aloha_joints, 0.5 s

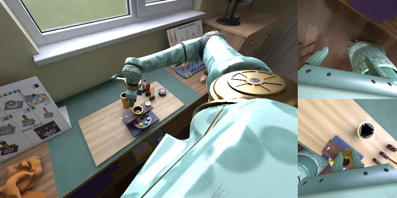R joints 81 69 -92 117 -129 81 -9, 436 -313 849, 12 8 -99, 59 -81 0, 26. L joints -19 6 8 122 47 -116 35, 243 297 673, 0 0 -100, 0 -100 0, 110. Torso joints 294. Base. Head -52 49. Camera 131 -62 1325, 40 -52 -76, -79 -61 0
[-0.336, 0.096, 0.133, 2.138, 0.826, -2.032, 0.619, 1.00, 1.421, 1.206, -1.607, 2.035, -2.259, 1.411, -0.158, 0.24, 0.294, 0.000, 0.000, 0.000, -0.916, 0.862]

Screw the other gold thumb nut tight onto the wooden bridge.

[-0.336, 0.098, 0.131, 2.131, 0.822, -2.024, 0.616, 1.00, 1.491, 1.136, -1.691, 2.036, -2.163, 1.401, -0.775, 0.14, 0.295, 0.000, 0.000, 0.000, -0.915, 0.862]
